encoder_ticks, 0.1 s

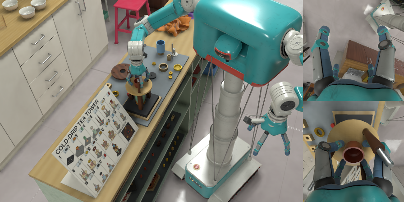R joints 22 50 -24 117 57 -107 -22, 375 -326 991, 1 0 -100, 40 92 0, 60, tips 0 -37 123, 36 0 123, 0 37 123, -37 0 123. L joints 58 82 -38 108 98 -105 131, 405 399 1213, 0 0 -100, 0 -100 0, 126, tips 0 73 123, 73 0 123, 0 -73 123, -73 0 123. Torso joints 598. Base. Camera 1105 620 2118, -44 -52 -73, -73 69 -5
2304,2615,1769,3375,2700,835,1795,60,0,-37,123,36,0,123,0,37,123,-37,0,123,2711,2979,1619,3280,3167,854,3541,126,0,73,123,73,0,123,0,-73,123,-73,0,123,598,0,0,2048

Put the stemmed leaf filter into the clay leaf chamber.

2321,2634,1760,3382,2725,838,1811,61,0,-37,123,37,0,123,0,37,123,-37,0,123,2713,2979,1620,3279,3168,852,3541,126,0,73,123,73,0,123,0,-73,123,-73,0,123,597,0,0,2048
